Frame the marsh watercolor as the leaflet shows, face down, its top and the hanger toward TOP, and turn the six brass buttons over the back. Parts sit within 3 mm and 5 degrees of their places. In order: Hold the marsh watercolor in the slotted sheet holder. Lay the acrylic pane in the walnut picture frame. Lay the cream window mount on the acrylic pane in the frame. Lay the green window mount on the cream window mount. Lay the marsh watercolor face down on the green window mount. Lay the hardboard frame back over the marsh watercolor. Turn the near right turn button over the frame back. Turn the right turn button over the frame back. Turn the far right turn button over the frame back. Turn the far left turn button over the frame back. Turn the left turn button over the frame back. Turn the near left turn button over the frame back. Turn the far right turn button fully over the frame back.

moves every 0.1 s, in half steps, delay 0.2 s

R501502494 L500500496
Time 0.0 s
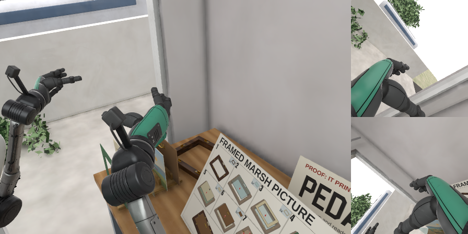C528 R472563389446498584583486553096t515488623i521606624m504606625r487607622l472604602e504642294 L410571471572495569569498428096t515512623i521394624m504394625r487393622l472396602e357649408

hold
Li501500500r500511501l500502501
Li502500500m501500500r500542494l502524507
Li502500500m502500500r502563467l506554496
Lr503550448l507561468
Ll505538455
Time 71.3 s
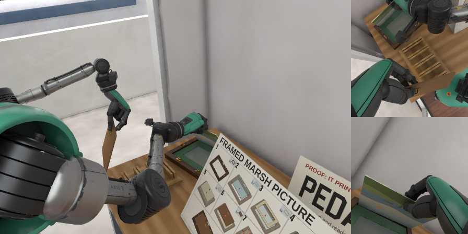C528 R514641489547576544560436547000t515542624i525554625m507554625r490543556l478542551e475611371 L436623473462582457422447466000t514463624i527451624m504447624r490457556l478458551e361585450

R495500510
R498502507501498502500
R504504499504498505500
R512508492507496505500t507516494m499490495
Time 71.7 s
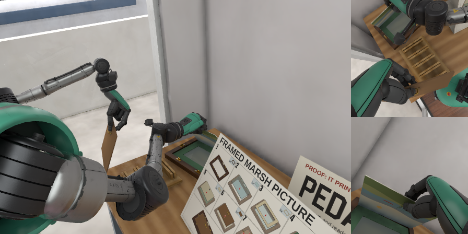C528 R513642491547576544560436547000t515542624i525554625m507554625r490543556l478542551e474610373 L436623473462582457422447466000t513462624i524451624m504447624r490457556l478458551e361585450

R512512490508494506500
R502518487504494505500
R491522484498496504500
R483524483494496502500
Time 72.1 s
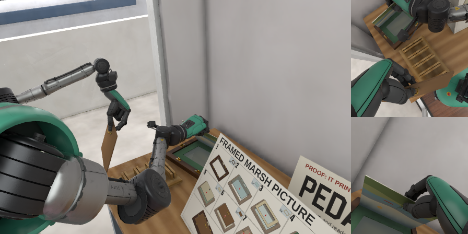C528 R515644490543576549561436546000t516542624i525554625m507554625r490543556l478542551e475611371 L436623473462582457422447466000t513462624i524450624m504447624r490457556l478458551e361585450

R484522485
R492514491498498501500
hold
hold
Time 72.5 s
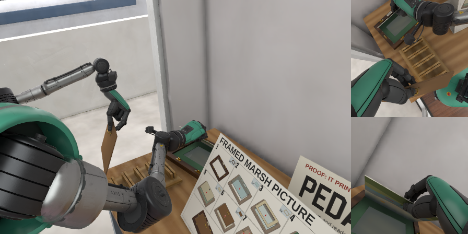C528 R512649487540578548561438549000t516541625i524553625m507553625r490543556l478542551e475614367 L436623473462582457422447466000t513462624i524450624m504447624r490457556l478458551e361585450

hold
R497506497500498497500 L502496496494498500500t508473488
R495512494502498496500 L505490488490494498500e500496503
R490524488503496492500 L512482477479486494500
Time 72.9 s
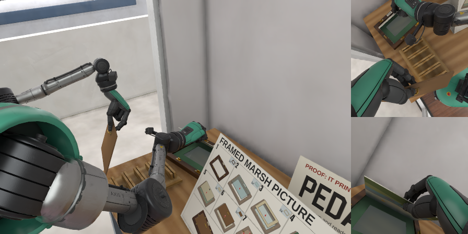C528 R512649487540578548561438549000t516541625i524553625m507553625r490543556l478542551e475614366 L436623473462582457422447466000t513462624i524450624m504447624r490457556l478458551e361585450

R485532486507496489500t505513495i498494498m499494497 L518474469471478491500
R485538486505496490500t502505499i499498500m499498499 L521468463462472490500
R487538488502498493500t500499500i500501500m500501500 L523466459458470491500
R489536491496498498500i500501500m500501500 L526464459457470492500
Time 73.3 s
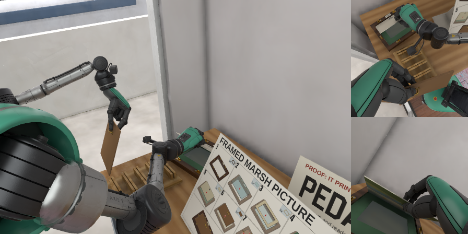C528 R510653485543575551556434549000t516541625i524553625m507553625r490543556l478542551e475616364 L438619468470577444423445466000t514462624i524450624m504447624r490457556l478458551e361585450

R491534492490498503500t500499499i500502499m501502500 L527464458455470494500
R492530494488498508500t500500499i500503500m500503500e500498503 L527464461454470495500
R490528495488498508500t500496499i500506500m500506500r500499501l500499501e500498503 L527466464453468498500
R490524495488500508500t500492499i501511500m500510500r500498504l500500503e500498503 L528464465455468499500
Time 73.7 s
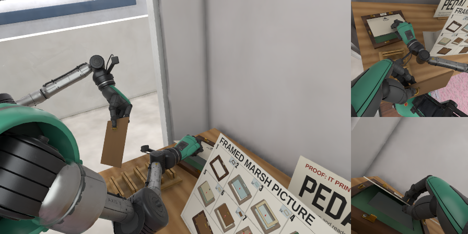C528 R507661482543575550555435552005t516536625i524556625m507556625r490543556l478542551e473618363 L445611457491555417428439468000t514462624i524450624m504447624r490457556l478458551e361590448

R489520493490500506500t499492499i500511500m499509500l500499504 L528464465454468502500
R488510489t499496500i499505500m499504500r500499507l501497504 L530464467456470504500
R484502485i499499500m499500500l501498504 L529466470454470505500
R479494481t500501500m500498500r500500504l501499504 L529466472454470508500
